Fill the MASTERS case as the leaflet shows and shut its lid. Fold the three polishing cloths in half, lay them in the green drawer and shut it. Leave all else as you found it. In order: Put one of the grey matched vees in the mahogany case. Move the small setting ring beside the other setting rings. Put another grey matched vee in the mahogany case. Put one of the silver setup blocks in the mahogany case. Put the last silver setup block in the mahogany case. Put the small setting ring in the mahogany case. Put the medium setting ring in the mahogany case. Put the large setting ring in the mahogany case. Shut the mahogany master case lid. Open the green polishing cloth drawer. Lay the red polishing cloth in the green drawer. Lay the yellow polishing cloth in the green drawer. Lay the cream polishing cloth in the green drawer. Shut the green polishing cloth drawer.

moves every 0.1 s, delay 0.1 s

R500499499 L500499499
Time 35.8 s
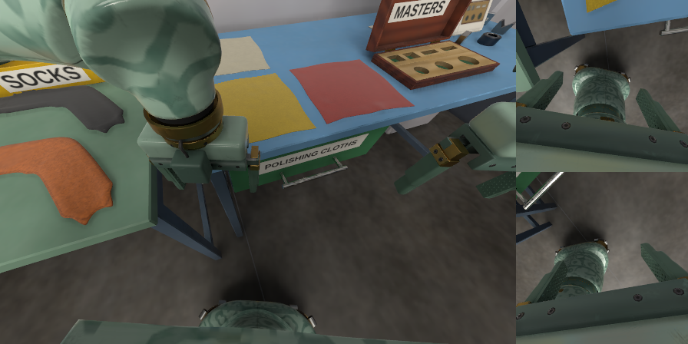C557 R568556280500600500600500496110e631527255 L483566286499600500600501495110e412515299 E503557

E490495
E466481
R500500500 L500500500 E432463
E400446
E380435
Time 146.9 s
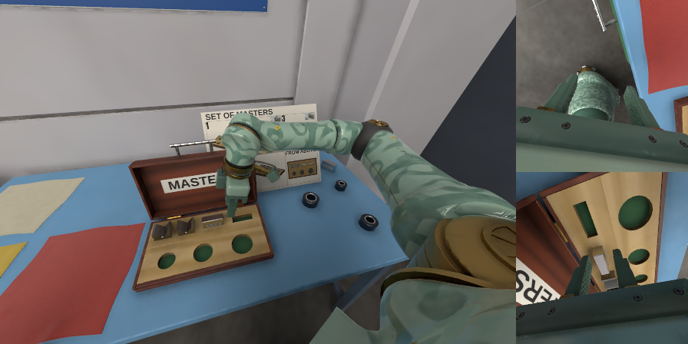C538 R483591329478597496517500401033e567546340 L399592241500600500536500593070e379553172 E462538

R550499506499508498500
R550500509499509499500
R550501512500509499500
R548500514500508498500
R547500517500509498500
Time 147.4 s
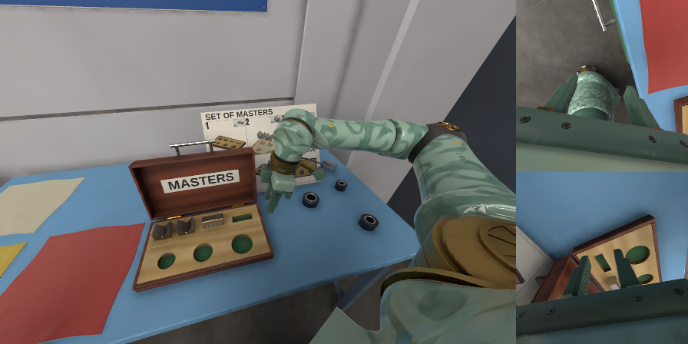C538 R510591333479598499502500400036e593544328 L399592241500600500536500593070e379553172 E462538

R547500519500509499503
R546500520500509499500
R546500522500509499500
R544500524500509499500
R543500525500509499500
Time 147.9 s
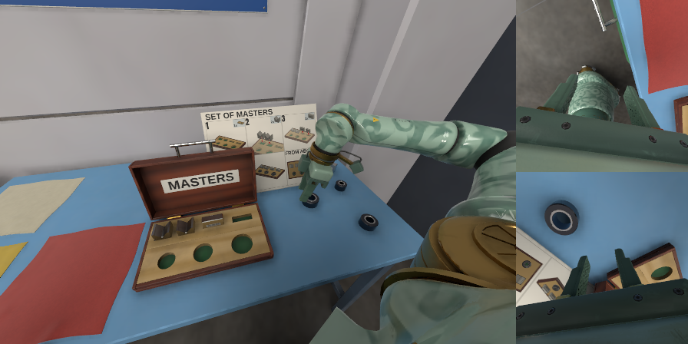C538 R538591345480598502484499401039e614539309 L399592241500600500536500593070e379553172 E462538

R544500525500510499500e513497480
R543500525501509500500e510500483
R542501527501509500500
R541502529500509499500
R539502531500509499500
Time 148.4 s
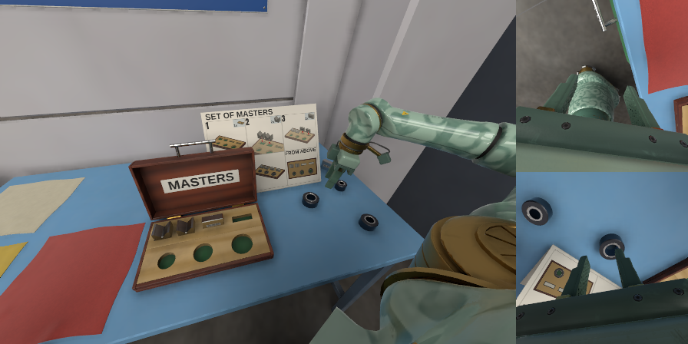C538 R561591359481598506467499406039e619537301 L399592241500600500536500593070e379553172 E462538

R537502534501509499500
R534503536501510499500
R529503540500511499500
R520504545500511499500
R510506549501512499500
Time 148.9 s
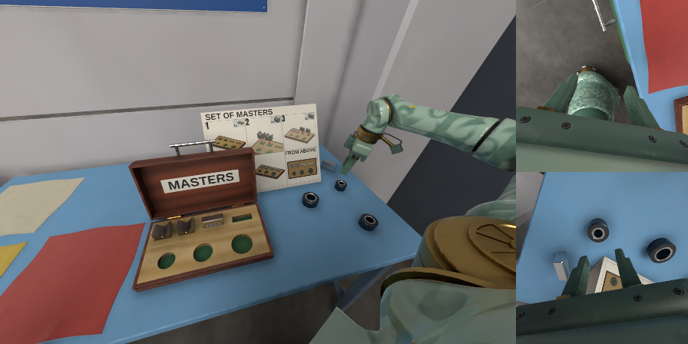C538 R578593376483598508452499412039e616538305 L399592241500600500536500593070e379553172 E462538

R499508550501512499500
R491509545501511500500
R488508535501509499500
R490504523501506499500
R494501511
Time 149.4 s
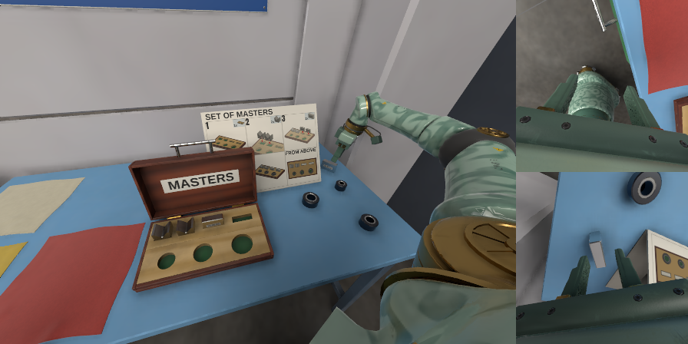C538 R578597401485598511435498424039e599544324 L399592240500600500536500593070e379553172 E462538

hold
hold
hold
hold
hold
R499500500
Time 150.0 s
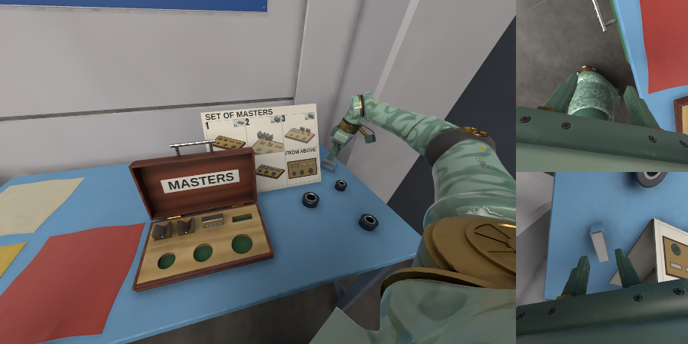C538 R577597402485598512434499425039e599544325 L399592241500600500536500593070e379553172 E462538

hold
hold
R500504501
R500510501501500500495
R499516501
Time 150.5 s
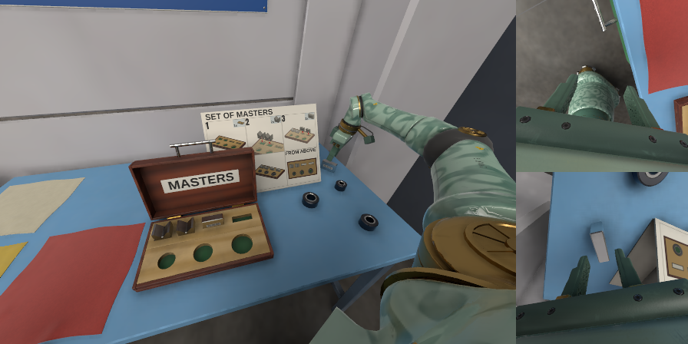C538 R577599403485598512434499425036e598545325 L399592241500600500536500593070e379553172 E462538

R499519501501501500494
R500518501
R500516500
R500509500
hold
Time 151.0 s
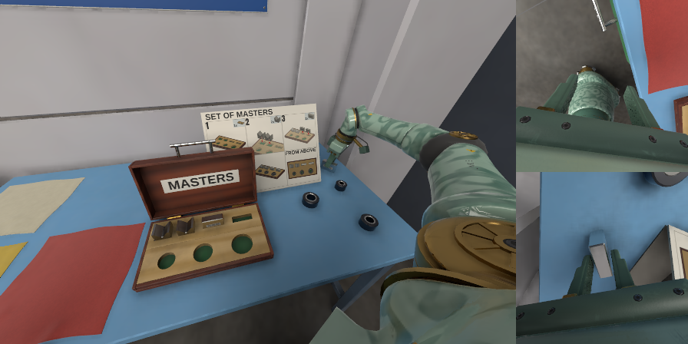C538 R576608403486598513433500426028e598547325 L399592241500600500536500593070e379553172 E462538

hold
R500499499500500500482
hold
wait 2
R501500500500500500490
hold
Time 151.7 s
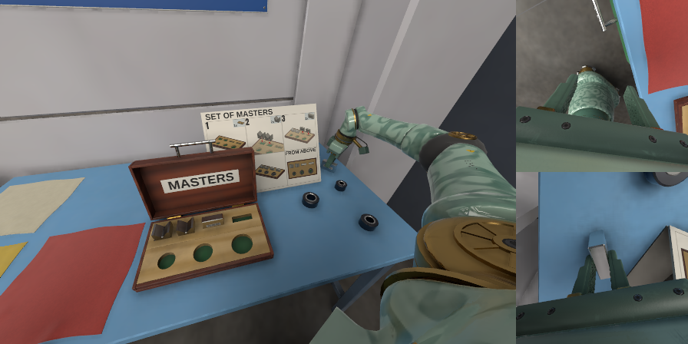C538 R576608404486598513433500426020e598547325 L399592241500600500536500593070e379553172 E462538

hold
hold
R503489498
R505477495500499499500
R507467488500498500500
R509464478500496500500
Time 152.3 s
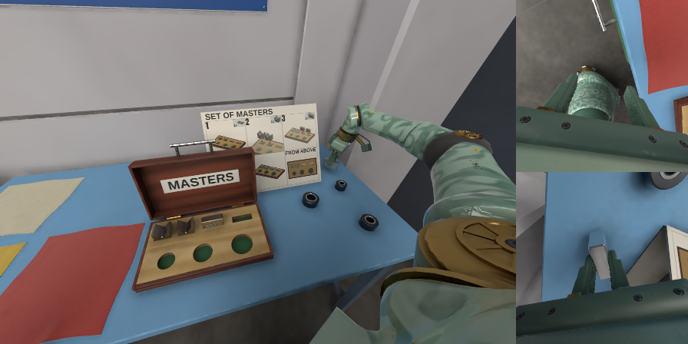C538 R578602402486598513434501425020e601544322 L399592240500600500536500593070e379553172 E462538

R507472466500492500500
R504483457499490500500
R499491452499489501500e528491467
R494494451499488501500e524494467
R485497454499487501500e518497473
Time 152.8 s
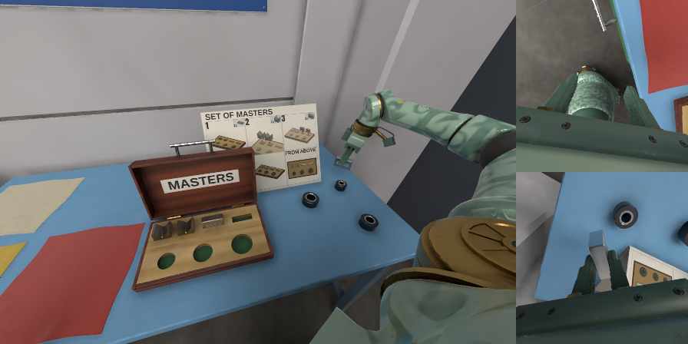C538 R580592384485598511445501417020e613539310 L399592240500600500536500593070e379553172 E462538

R476498457499487500500e512496480
R469499462499488500500
R465499466499488501500
R462498469499489501500
R460498471500489501500
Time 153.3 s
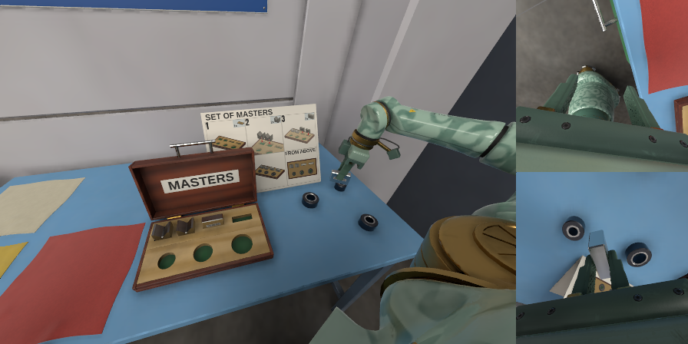C538 R567592363483598507465501406020e619537300 L399592241500600500536500593070e379553172 E462538

R459499473500489501500
R458499475499490501500
R458499476499490500500
R458499476500489500500
R458499475500488501500
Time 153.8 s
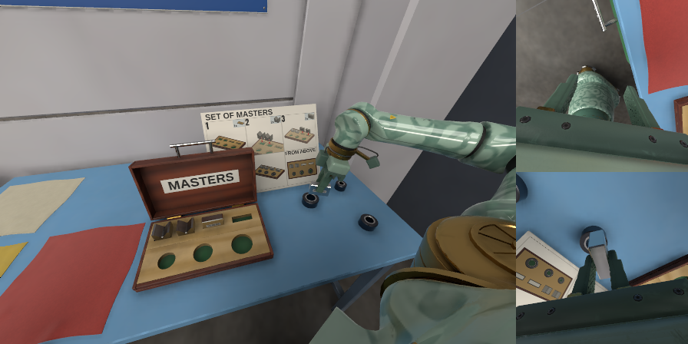C538 R545592349482598503484500401020e615538307 L399592241500600500536500593070e379553172 E462538

R458499474500488501500
R459500475500488501500
R459501476499488500500
R458502479499488500500
R457503483500488501500e463507529
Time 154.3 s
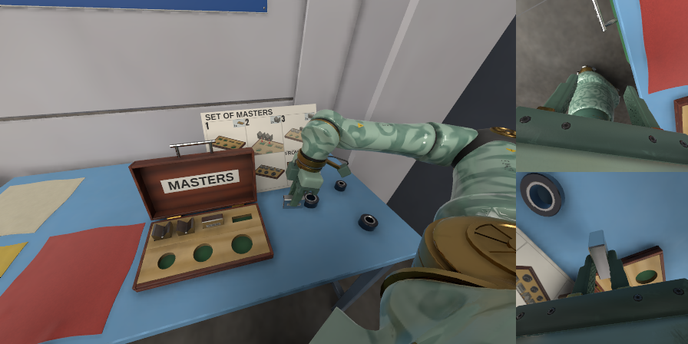C538 R522593336482598499506500400020e603543321 L399592241500600500536500593070e379553172 E462538

R456504489500489501500e459505528
R455504496500490501500
R454506503500494500500
R457507507
R466506507
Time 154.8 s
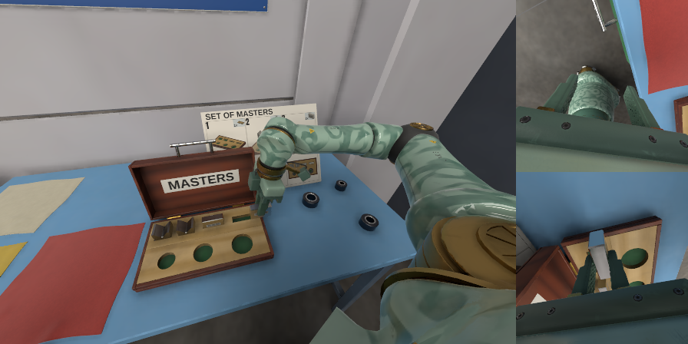C538 R498596332482598495524500403020e580546335 L399592240500600500536500593070e379553172 E462538

R477504505
R489502503
hold
hold
R501498500
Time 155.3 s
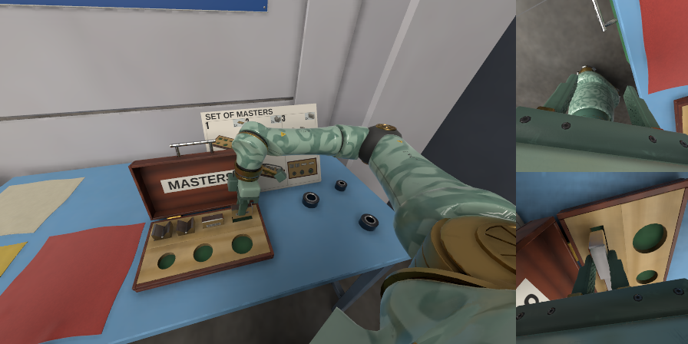C538 R487599334482598496524500403020e569549339 L399592240500600500536500593070e379553172 E462538

R500498500
hold
R500499499
R500502499
R500504499
R500504500
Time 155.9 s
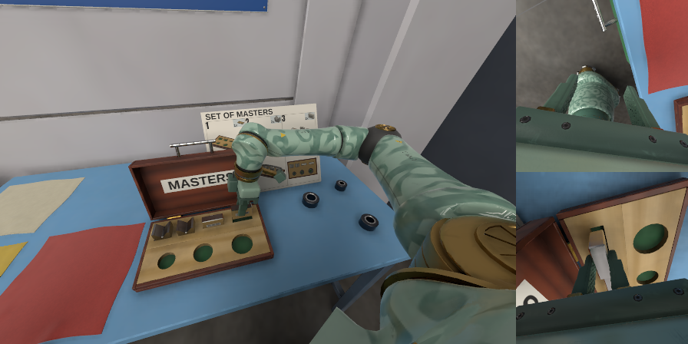C538 R487600334482598496524500403020e569549339 L399592240500600500536500593070e379553172 E462538

R500503500
R500503499
R501502499
R501502499
R501502499
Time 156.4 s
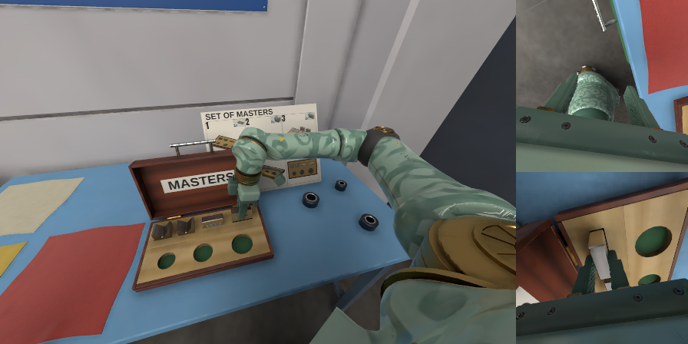C538 R487602334482598496524500403020e569550339 L399592240500600500536500593070e379553172 E462538

R500502499
R500502500
R500502500
R501502500
R501501499
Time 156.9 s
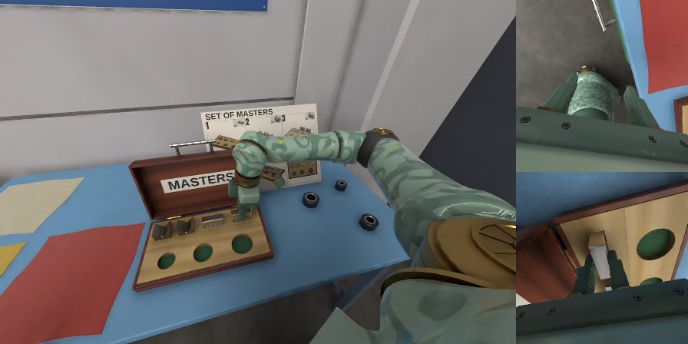C538 R487604334482598496524500403020e569551339 L399592240500600500536500593070e379553172 E462538

R500501499
R500502499
R500502500
R501503500
R501504500
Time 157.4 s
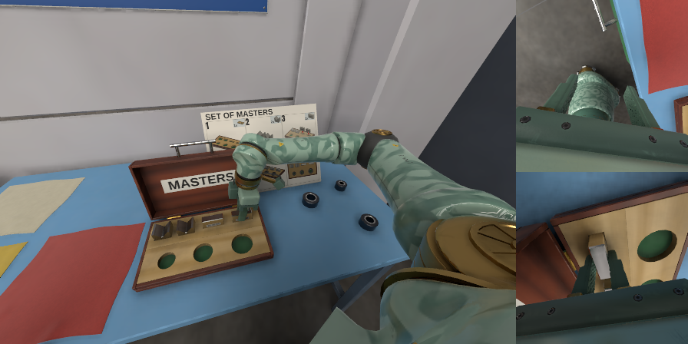C538 R486605334482598496524501403020e569552339 L399592241500600500536500593070e379553172 E462538

R500499500500500500500
hold
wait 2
R501499500
hold
R501500500500500500510
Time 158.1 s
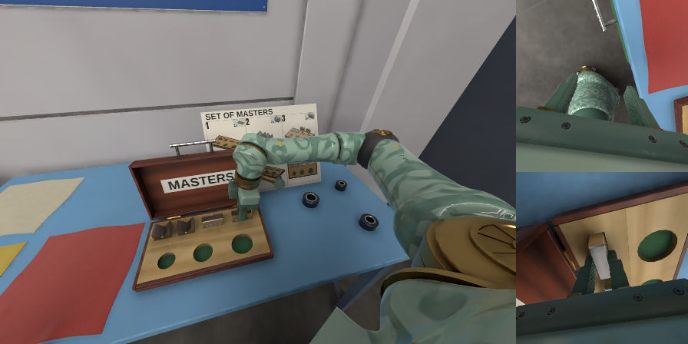C538 R487605334482598496524500403020e569552339 L399592240500600500536500593070e379553172 E462538

hold
hold
hold
R500499499
R500490499
R501480499500500500503
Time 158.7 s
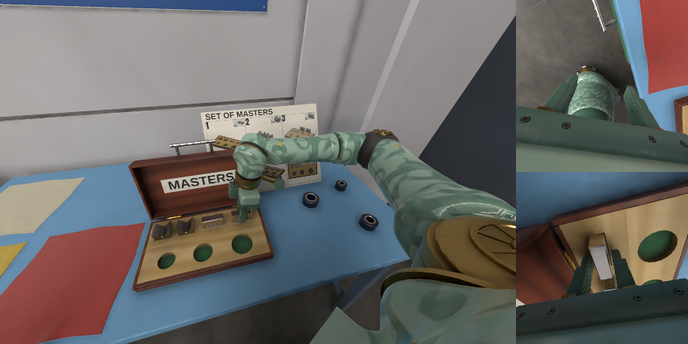C538 R487604334482598496524500403030e569551339 L399592240500600500536500593070e379553172 E462538

R510473498500498499500
R521471497500497498506
R534477498501496497500
R543487497501496497509
R547494499500495497500
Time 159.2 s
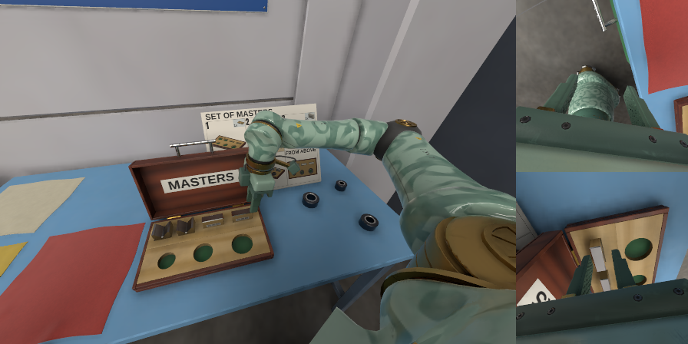C538 R500592333485599496529501404039e581544335 L399592240500600500536500593070e379553172 E462538

R549498502500495497503
R548500507501495497500
R547500512501495497500
R546500516501495497500
R545501519501495497505
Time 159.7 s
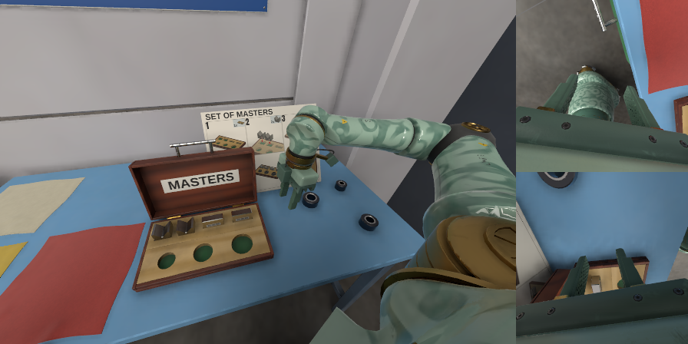C538 R526591338490599496538500408042e601542322 L399592240500600500536500593070e379553172 E462538

R543501522501496497500
R542500524501496497503
R542500524501495497500
R542501525501495497500
R541502526501496497500
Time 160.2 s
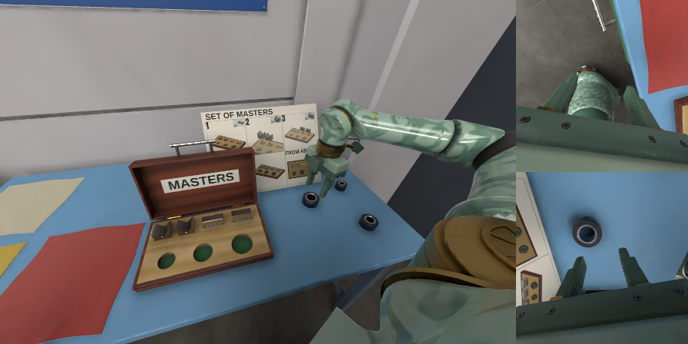C538 R546592349494600497546500411050e610540313 L399592240500600500536500593070e379553172 E462538

R540503526501496498504
R539505527502496498500
R539508528502497498500e503502497
R537510530502497497500
R535511530502497497500
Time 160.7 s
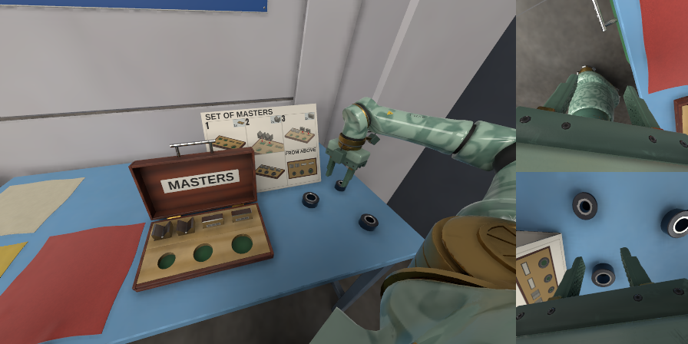C538 R570596366498600499552500415054e614540308 L399592241500600500536500593070e379553172 E462538

R528510525501497498500
R519507519501498499503
R510503510501499499500
R503501503
hold
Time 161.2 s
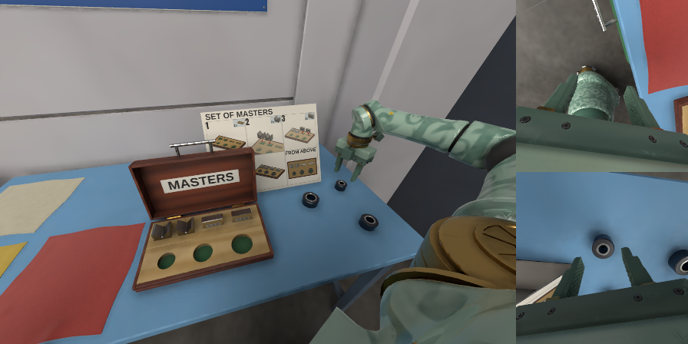C538 R579599374500600499555500416057e613540310 L399592240500600500536500593070e379553172 E462538

hold
hold
R500499500
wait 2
R499504499500500500497
R498510497
R498515497
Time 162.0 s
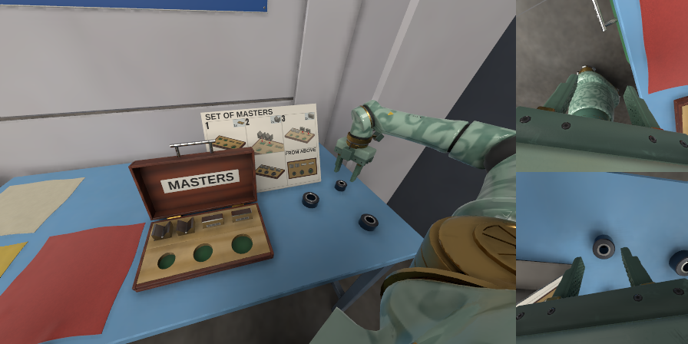C538 R579600374500600500555500416054e613540310 L399592241500600500536500593070e379553172 E462538

R499518497500501500492
R499518498
R500516499
R500509499
hold
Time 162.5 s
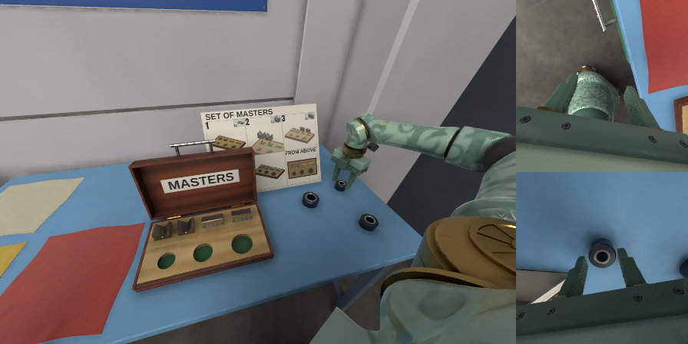C538 R578609373500600500554500416046e612541311 L399592241500600500536500593070e379553172 E462538

hold
R500499500500500500481
hold
hold
hold
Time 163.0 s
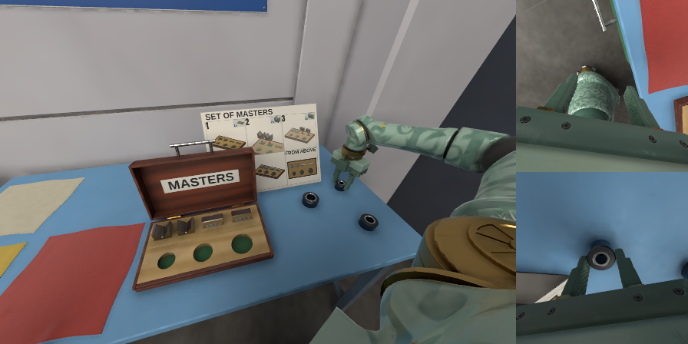C538 R578610373500600499554499416039e612541311 L399592241500600500536500593070e379553172 E462538

R500499500501500500490
hold
hold
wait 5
R500489498
R499477496500499500500
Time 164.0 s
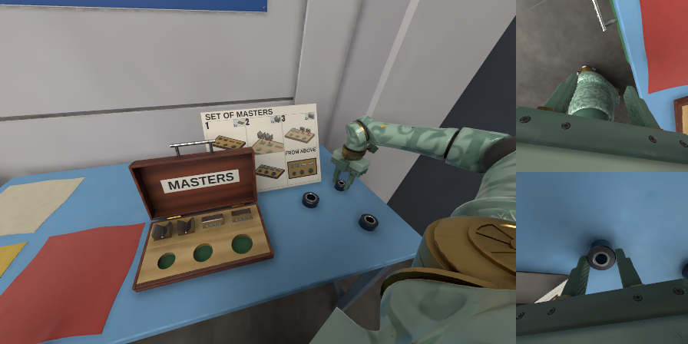C538 R578609373500600500554500416039e612541310 L399592240500600500536500593070e379553172 E462538

R495467491499498500500
R489464485499497501500
R478472478500496501500e504500495
R467484474500495500500e501503499
R461491474500495500500
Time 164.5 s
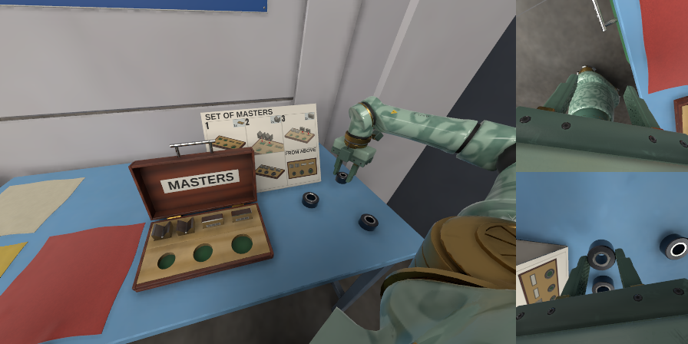C538 R569594364500600500559500420039e615540307 L399592241500600500536500593070e379553172 E462538

R459494474499496500500
R459495474499496500500
R459496475499496501500
R458496476500496501500
R458497476500496500500
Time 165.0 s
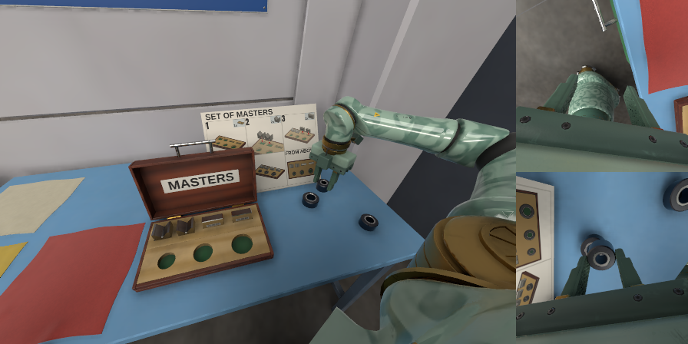C538 R549591352500600500565500424039e611540312 L399592241500600500536500593070e379553172 E462538

R458498476500496500500
R458499476499496501500
R459499476499495501500
R458499476500495501500
R458500477500495500500e465502525
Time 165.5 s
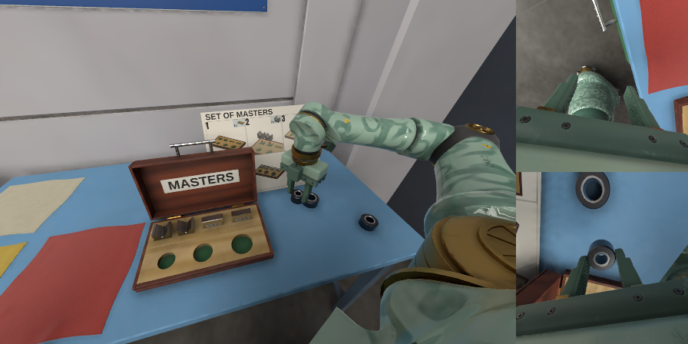C538 R526591339500600500571500430039e599543324 L399592241500600500536500593070e379553172 E462538

R459501477500495500500
R459500477500495501500
R459501477499495501500
R458501478499495500500
R458502479500495500500
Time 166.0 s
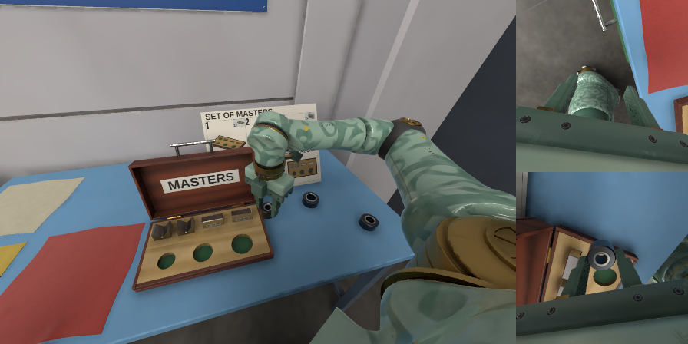C538 R501592326500600499578499437039e572545338 L399592240500600500536500593070e379553172 E462538

R458502479500495501500
R458502479500495501500
R457502479500494501500
R457502481500494501500
R456503482500496501500
